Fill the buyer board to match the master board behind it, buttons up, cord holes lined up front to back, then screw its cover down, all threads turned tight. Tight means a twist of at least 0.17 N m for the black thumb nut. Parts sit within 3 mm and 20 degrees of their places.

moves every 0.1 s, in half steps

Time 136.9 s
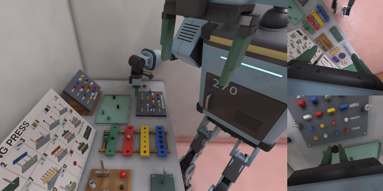C536 R492642449499600500499500400021e554588495 L521530311499600500564500423110e581510278

R475500476500490500500 B504505477
R475498477500490500500 B504506476
R477498475500492500500 B504506475
R476498474500492500500 B504505476
R474500476500490500500 B504505476
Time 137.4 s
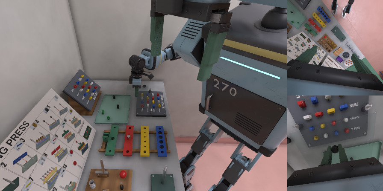C536 R492642449499600501499501400021e554588495 L515530315499600500557501418110e572510277

R475500477498490500500 B504506476
R477500475498490500500 B504506475
R476498476500490500500 B504505476
R476498476500490500500 B504505476
R476500479500492500500 B503505476
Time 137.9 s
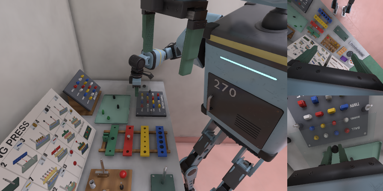C536 R492642449499600500499500400021e554587495 L510530320499600500549501413110e563510277

R475500477500492500500 B503505476
R478498477500490500500 B504505477
R478498477500490500500 B504505478
R478500480500492500500 B504505478
R478500480500492500500e461482500 B503505479
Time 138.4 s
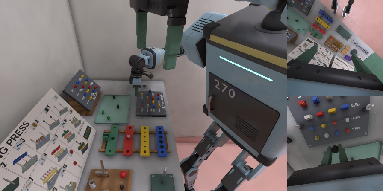C536 R492642450499600500499500400021e554584496 L505530326499600500541500409110e554510278

R479500480500492500500 B503505480
R481498482500492500500 B503505481
R481498482498494500500 B503504481
R481498482500494500500 B503504482
R483500484500494500500 B503504483
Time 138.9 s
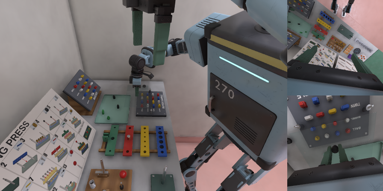C536 R492642450500600500499500400021e554580496 L502530330499600500534500406110e547510279

R483500484500494500500 B503504484
R485498486500494500500 B502503485
R486498488501494502500 B502503486
R488500489500494500500 B502503487
R490500489500496500500 B502502489
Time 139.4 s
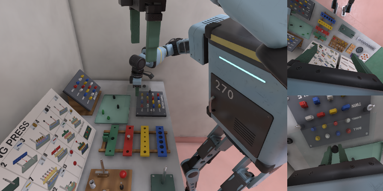C536 R492642450499600500499500400021e555580495 L499530334499600500529500404110e542510280

R490498489500496500500 B502502490
R490500491 B501502491
R491500493500498500500 B501502492
R495498493500498500500 B501502494
R496498495500498500500 B501501495
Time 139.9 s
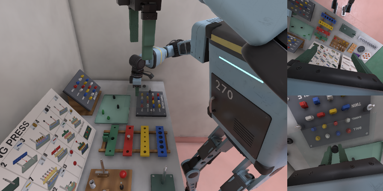C536 R493642450499600501498501400021e556582494 L498530336499600500526500403110e539510281

R496500495 B501501496
R497500499498498501500
hold
R500498500500500500500
hold
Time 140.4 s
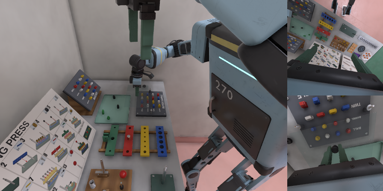C536 R492642450499600500499500400021e557582494 L498530337499600500525501403110e538510281

hold
R524498497
R553498492
R569498489500498500500
R573498490e555494512
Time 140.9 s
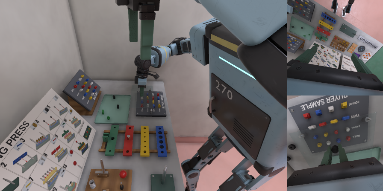C536 R502642449499600500499500400021e562578497 L498530337499600500525501403110e538510281

R569498489
R557498492
R533498495
hold
hold
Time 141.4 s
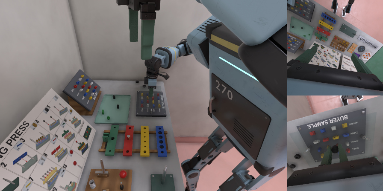C536 R514641448499600500499500400021e573581497 L498530337499600500525501403110e538510281

hold
R499506503
R499512503500498500500
R501510502
R503504501
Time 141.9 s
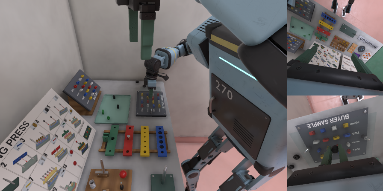C536 R514643448499600500500500400021e573581497 L498530337499600500525501403110e538510281

R502500499
R501500497
R499500498
R498502501
R498506501
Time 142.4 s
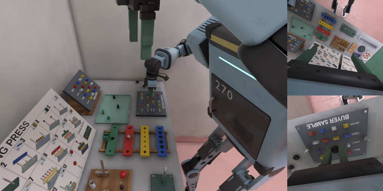C536 R514644448499600500500500400021e573581497 L498530337499600500525501403110e538510281

R500512500
R500514500
R500514500
R500508500
hold
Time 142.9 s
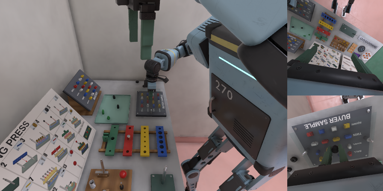C536 R514647448499600500500500400021e573582497 L498530337499600500525501403110e538510281

hold
R500500500500500500511
hold
hold
hold
R500496500
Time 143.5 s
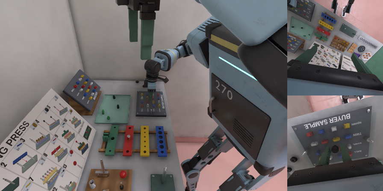C536 R514647448499600500500500400032e573582497 L498530337499600500525501403110e538510281

R500474500
R498454505500506500505
R488470535504530500500
R477498570511554500500
R468510593512566502500
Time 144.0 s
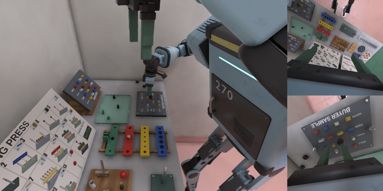C536 R511641456499600504478504402037e575582497 L498530337499600500525501403110e538510281

R463508601513568506500
R462504604514568507500
R460500605514568507500
R463500606512568508500e488502498
R461498606513568512500
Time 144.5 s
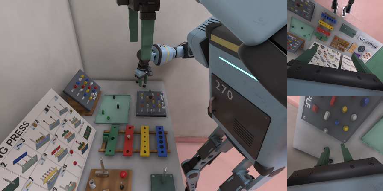C536 R501642484500599515423509437037e575585495 L498530337499600500525501403110e538510281

R461498606514566514500
R464504603514566514500
R467524593515568516500
R472542576513562516500
R485532543509538511500
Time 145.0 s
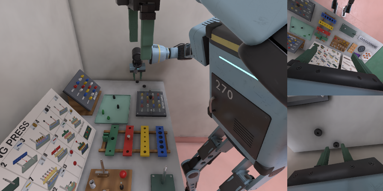C536 R491647510500596526400502495037e568589493 L498530337499600500525501403110e538510281

R493510514
R498500501
hold
R501506502
R502528510
